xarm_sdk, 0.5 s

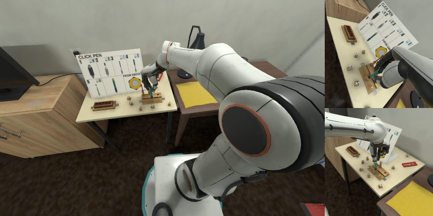R 557 185 132, 0 -1 -100, 75 67 -1, 18, tips 21 47 176, 34 86 178, 9 86 178, -14 57 94, -30 56 85. Base. Camera 16 151 605, 62 -5 -78, -7 -100 0
arm.set_servo_cartesian([557.0, 185.3, 132.5, -179.5, 0.3, 131.8])
arm.set_gripper_position(114)
arm.move_thumb(20.9, 46.7, 176.3)
arm.move_index(33.6, 86.2, 178.1)
arm.move_middle(9.2, 86.5, 177.6)
arm.move_ring(-13.7, 57.5, 93.7)
arm.move_little(-29.9, 55.7, 84.5)
base.move(0.0, 0.0, 0.0)

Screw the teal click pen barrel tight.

arm.set_servo_cartesian([559.3, 184.3, 133.4, -180.0, -0.7, 169.7])
arm.move_thumb(20.8, 46.8, 176.3)
arm.move_ring(-13.7, 57.5, 93.8)
arm.move_little(-29.6, 55.5, 84.7)
base.move(0.2, 0.0, 0.0)
